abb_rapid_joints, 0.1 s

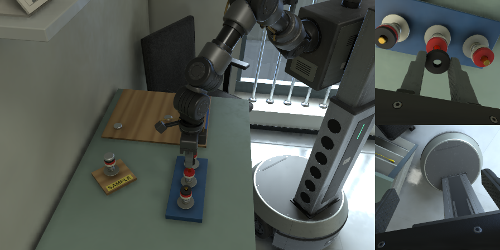R joints 140 -5 -93 112 -60 42 -142, 312 55 1075, 0 0 -100, 0 -100 0, 110. L joints 20 134 -112 92 -5 39 -57, -71 765 915, 0 0 -100, 78 -63 0, 30. Torso joints 637. Base. Camera -642 1152 1616, 64 -42 -64, -53 -85 2
T_ROB_R: MoveAbsJ [139.8,-4.9,-92.6,112.2,-59.7,42.0,-142.4], vmax, fine, tool0;
T_ROB_R: g_MoveTo 110.0;
T_ROB_L: MoveAbsJ [19.9,133.8,-111.6,92.1,-5.0,38.7,-57.0], vmax, fine, tool0;
T_ROB_L: g_MoveTo 29.9;
Set_torso [636.9];
Set_base [0.0,0.0,0.0];

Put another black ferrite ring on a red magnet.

T_ROB_R: MoveAbsJ [139.8,-4.7,-92.6,112.3,-59.7,41.9,-142.4], vmax, fine, tool0;
T_ROB_L: MoveAbsJ [21.1,132.1,-112.6,92.3,-4.9,36.5,-56.9], vmax, fine, tool0;
T_ROB_L: g_MoveTo 25.3;
Set_base [0.0,-0.1,0.0];
